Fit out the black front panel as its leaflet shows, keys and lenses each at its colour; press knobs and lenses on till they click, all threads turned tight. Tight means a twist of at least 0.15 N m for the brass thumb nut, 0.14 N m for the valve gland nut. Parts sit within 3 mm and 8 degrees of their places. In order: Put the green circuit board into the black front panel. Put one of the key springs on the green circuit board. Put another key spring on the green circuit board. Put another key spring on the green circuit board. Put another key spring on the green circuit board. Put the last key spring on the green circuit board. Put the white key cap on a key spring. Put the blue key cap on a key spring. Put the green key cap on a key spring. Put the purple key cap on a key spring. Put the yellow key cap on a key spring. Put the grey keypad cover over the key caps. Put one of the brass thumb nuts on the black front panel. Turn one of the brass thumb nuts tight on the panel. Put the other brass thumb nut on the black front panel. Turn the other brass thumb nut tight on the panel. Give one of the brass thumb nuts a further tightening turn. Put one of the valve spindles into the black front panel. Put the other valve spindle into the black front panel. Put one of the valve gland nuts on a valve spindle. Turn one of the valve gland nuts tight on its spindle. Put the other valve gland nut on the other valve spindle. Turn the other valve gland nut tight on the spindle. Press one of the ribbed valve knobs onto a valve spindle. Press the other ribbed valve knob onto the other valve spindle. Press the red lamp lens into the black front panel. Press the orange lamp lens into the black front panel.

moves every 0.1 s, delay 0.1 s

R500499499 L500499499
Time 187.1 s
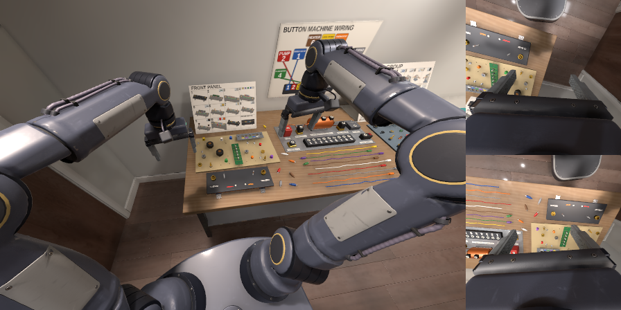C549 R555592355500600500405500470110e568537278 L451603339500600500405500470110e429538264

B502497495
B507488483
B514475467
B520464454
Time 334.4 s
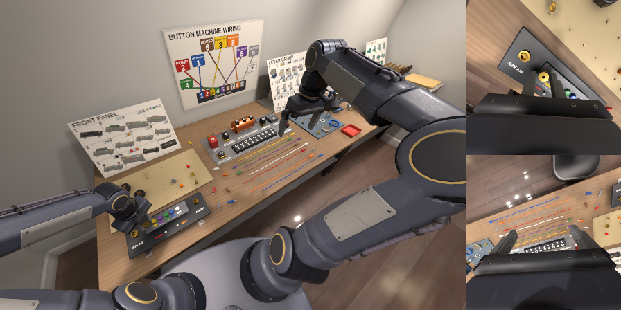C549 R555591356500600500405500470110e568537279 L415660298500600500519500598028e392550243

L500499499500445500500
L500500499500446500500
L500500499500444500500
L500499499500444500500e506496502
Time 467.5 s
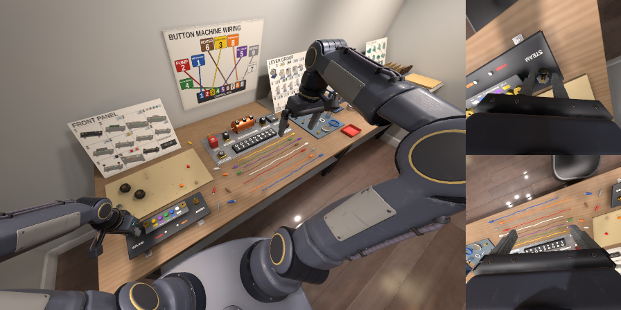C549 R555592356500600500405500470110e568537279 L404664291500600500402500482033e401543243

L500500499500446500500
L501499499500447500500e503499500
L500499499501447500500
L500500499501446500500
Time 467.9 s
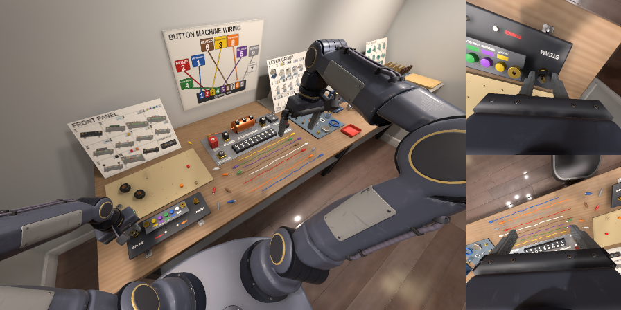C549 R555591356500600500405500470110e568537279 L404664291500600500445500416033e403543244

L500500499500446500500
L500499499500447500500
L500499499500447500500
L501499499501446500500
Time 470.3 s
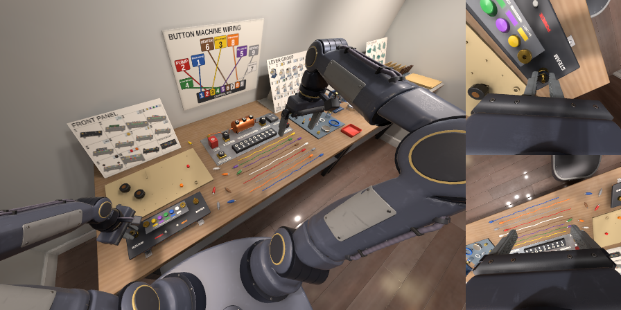C549 R555591356500600500405500470110e568537279 L403664291500600500469500405021e404542244

L500499499500554500500
L500499499500554500500
L500499499500555500500
L500499499500553500500e493503496
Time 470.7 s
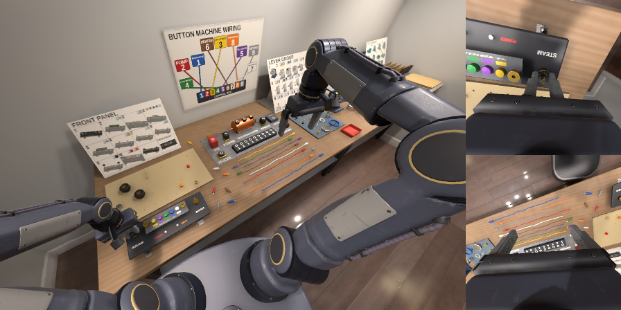C549 R555591356500600500405500470110e568537279 L403664291500600500410500457021e402543243

L500499499500554501500
L500499499500553501500
L500499499500555500500
L500499499500554500500
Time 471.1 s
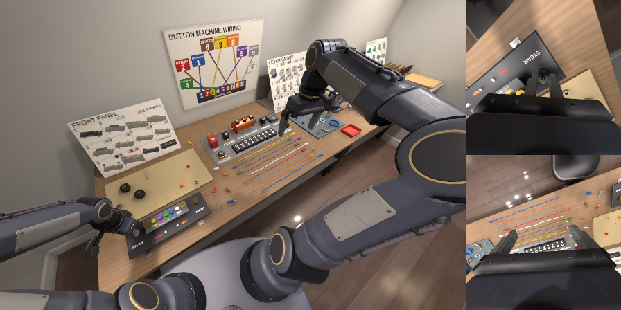C549 R555591356500600500405500470110e568537279 L403664291500600500407500536021e399545242

L500499499500553500500
L500499499500553500500
L500499499500553501500e493504495
L500499499500554500500
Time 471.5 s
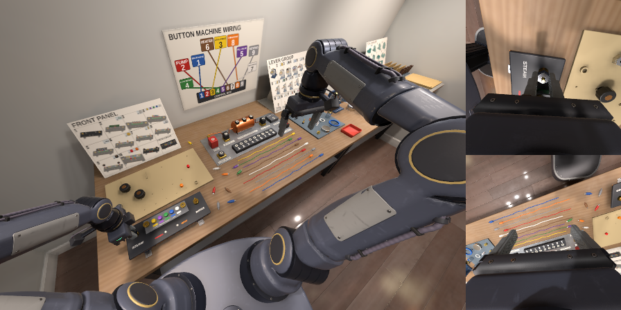C549 R555591356500600500405500470110e568537279 L403664291500600500461500592021e397546240

L500499499500553500500
L500499499500555500500
L500499499500555500500
L500498499500554500500
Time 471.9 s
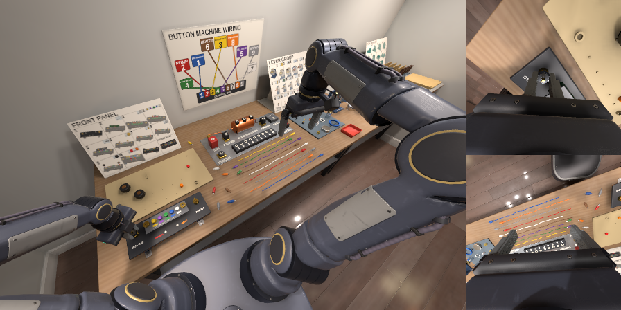C549 R555591356500600500405500470110e568537279 L404664291500600500539500592021e394548239

L500498499500553500500
L500498499501550500500e492506494
L500498499500533500500
hold
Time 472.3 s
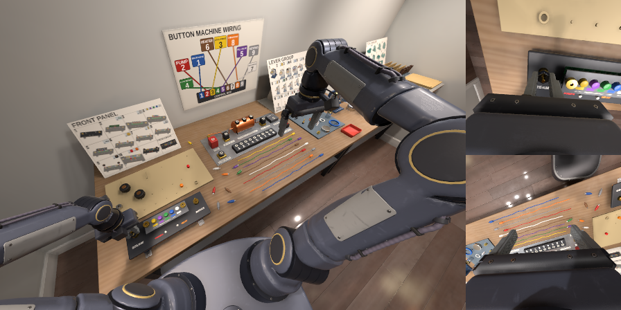C549 R555591356500600500405500470110e568537278 L404664291500600500588500548021e391550237

hold
L500498499500500500500
hold
hold
L500498499500500500512
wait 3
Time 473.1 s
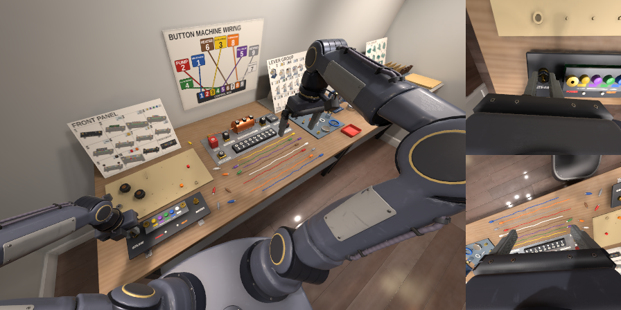C549 R555591356500600500405500470110e568537278 L404664291500600500589500546021e391550237

hold
hold
L501500499500496500500
L501500499500477500500
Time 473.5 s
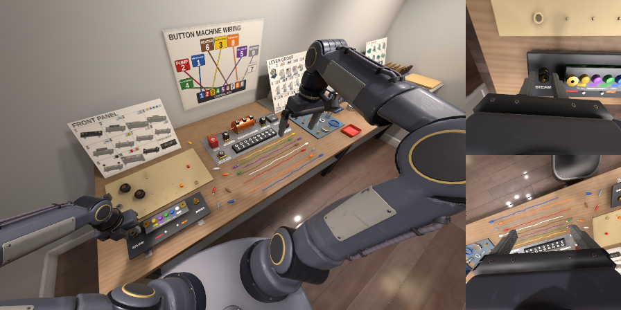C549 R555592356500600500405500470110e568537279 L403664291500600500588500548033e391550237

L500500499500457500500
L500499499501449500500
L501499500501446500500
L501499499500447500500
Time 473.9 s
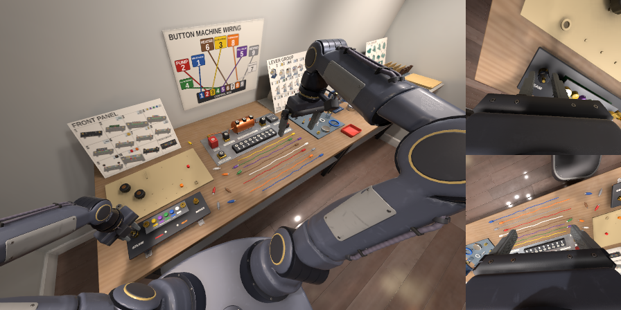C549 R555592356500600500405500470110e568537279 L403664291500600501535499594033e395548239

L500499499500447500500
L500499499500446500500
L501500499500446500500
L501500499500446500500e503499502
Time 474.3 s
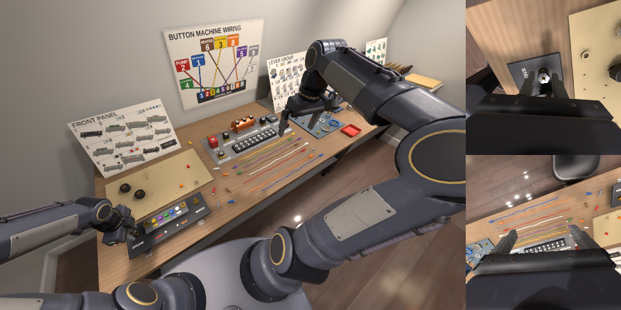C549 R555592356500600500405500470110e568537279 L403664291500600500456500590033e398546241

L500499499500447500500
L500499499500446500500
L500499500500446500500
L500500499500446500500
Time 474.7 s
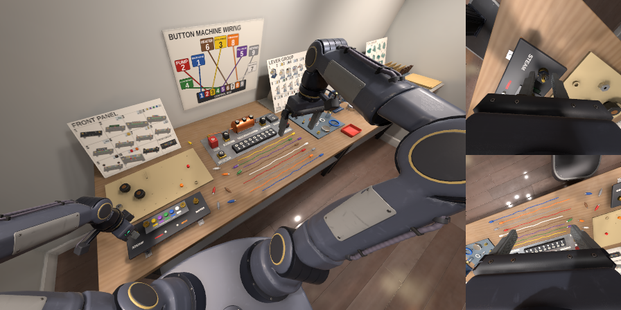C549 R555591356500600500405500470110e568537279 L403664292500600500405500531033e400545242

L500499499501446500500
L501499499501446500500
L501499499500446499500
L500500499500446499500
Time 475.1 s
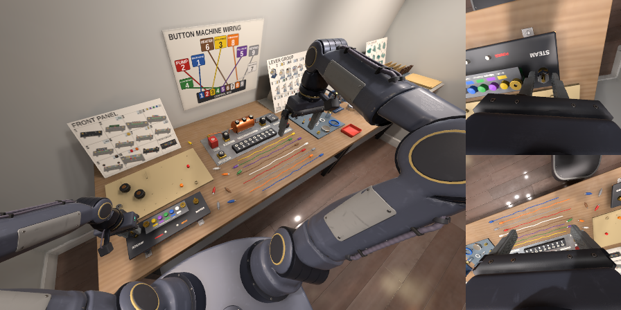C549 R555591356500600500405500470110e568537279 L403664291500600500411500454033e402543243

L500500499500445500500
L501499499500446500500
L501499499500447500500
L500500499500446500500e502499502
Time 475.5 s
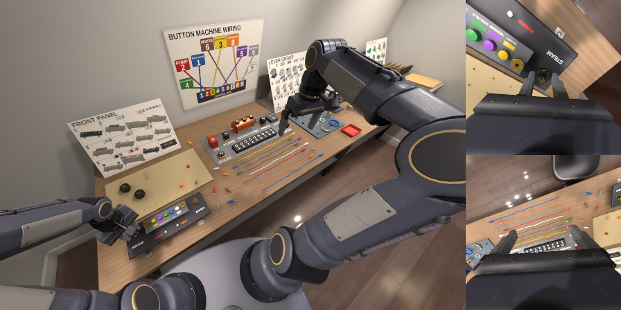C549 R555591356500600500405500470110e568537279 L404664291500600500472500404033e404542245

L500500499501446500500
L500499499501447500500
L500499499500447500500
L500499499500447500500
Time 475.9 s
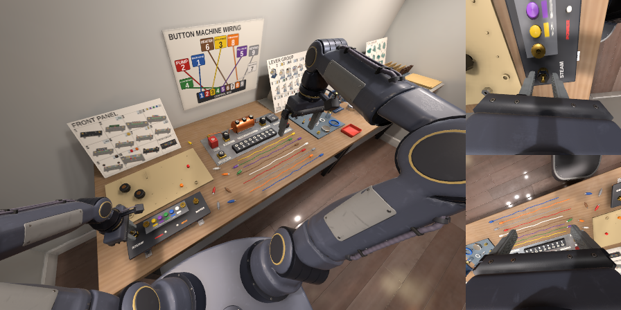C549 R555591356500600500405500470110e568537279 L403664291500600500550500414033e406541246

L500500500500450500500
L500500499500468500500
L500499499500489500500
hold
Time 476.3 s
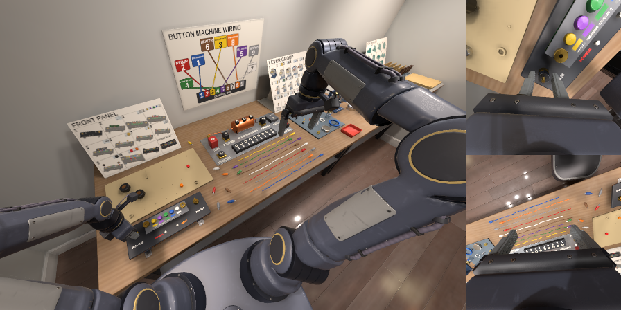C549 R555591356500600500405500470110e568537279 L403664291500600500585500447033e407541247

L501499499501501500467
hold
L500500499500500500500
hold
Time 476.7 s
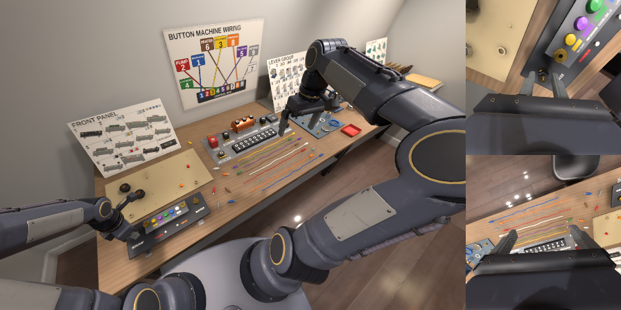C549 R555591356500600500405500470110e568537279 L403664291500600500585500447033e407541247

hold
hold
L500499499500504500500
L500499499500522500500
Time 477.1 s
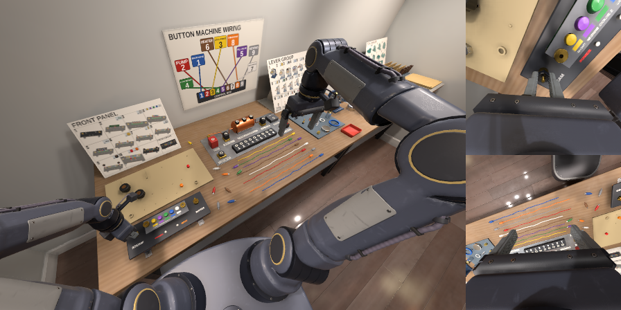C549 R555591356500600500405500470110e568537279 L403664291500600500584500445021e407541247

L500499499500541500500
L500499499500549500500
L500499499500551500500
L500499499500552500500e493503496
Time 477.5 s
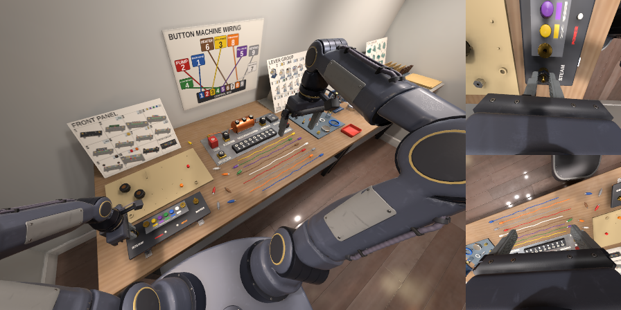C549 R555591356500600500405500470110e568537279 L403664291500600500530500405021e406541246

L500499499500551500500
L500499499500552500500
L500499499500552501500
L500499499500552501500
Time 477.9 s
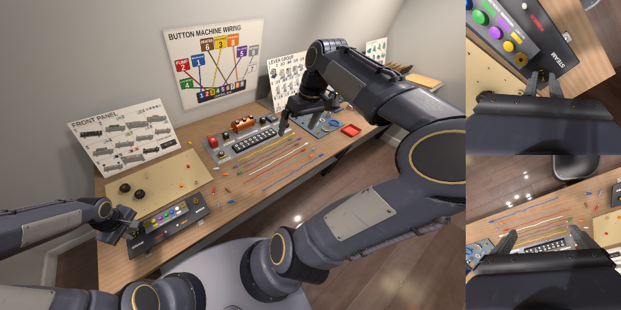C549 R555591356500600500405500470110e568537278 L403664291500600500456500410021e403543244

L500499499500552500500
L500499499500552500500
L500499499500551500500
L500499499500552500500e493503496
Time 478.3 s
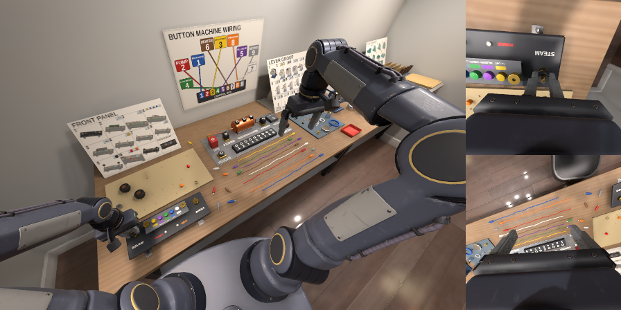C549 R555591356500600500405500470110e568537278 L403664291500600500406500466021e402543243

L500499499500552500500
L500499499500551500500
L500499499500552500500
L500499499500551500500
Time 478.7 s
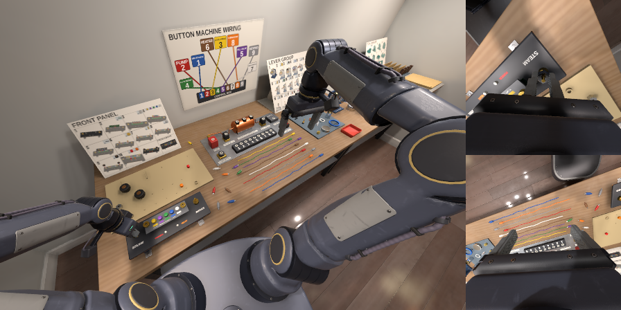C549 R555591356500600500405500470110e568537279 L403664291500600500409500542021e399545242

L500499499500552500500
L500499499500553500500
L500499499500552500500
L500499499500552500500e493505494
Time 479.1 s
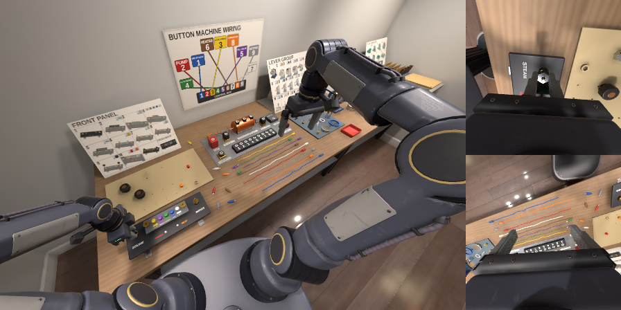C549 R555591356500600500405500470110e568537279 L404664291500600500465500594021e397546241

L500499499500552500500
L500499499501551500500
L500499499501552500500
L500499499500551500500
